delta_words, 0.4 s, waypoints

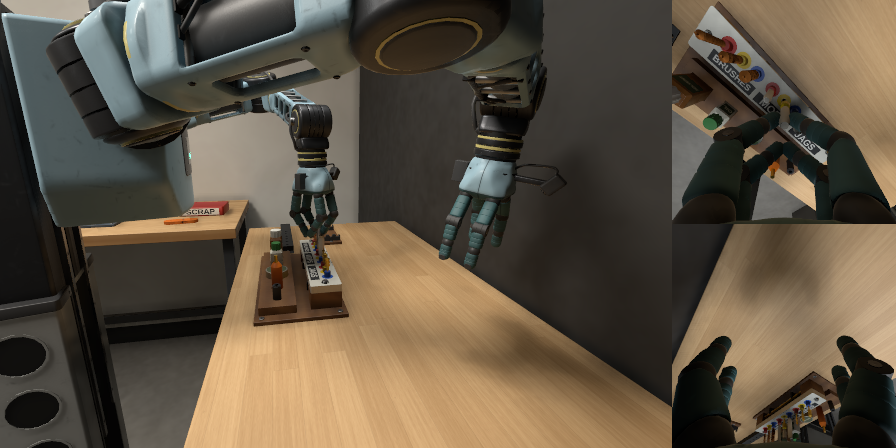R 211 158 486, -11 99 9, -64 0 -76, 110, tips 19 -63 131, 19 63 131, -19 63 131, -19 -63 131. L -48 184 681, 0 100 0, 82 0 -57, 5, tips 19 11 131, 19 -10 132, -19 -6 130, -19 5 130. Base. Camera 309, 0 25 97, 100 1 0

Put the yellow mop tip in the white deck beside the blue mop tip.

R right 0 close 1t500501500i500500500m500500500r500499500 L left 2 down 3 away 1 close 5t500491496i500515493m500511495r500489494
